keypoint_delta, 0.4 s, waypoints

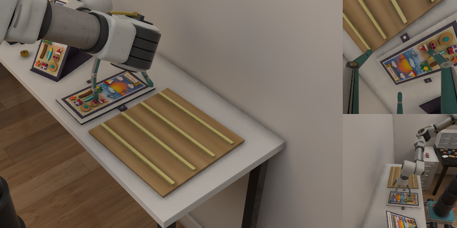R -151 881 1198, 17 97 14, -92 11 36, 175, tips 0 -96 200, 84 49 199, -83 48 200. Base. Camera 925, 0 65 76, 100 0 0

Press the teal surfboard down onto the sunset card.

R510483521501500501501500501i500498501m500500500 B500500500
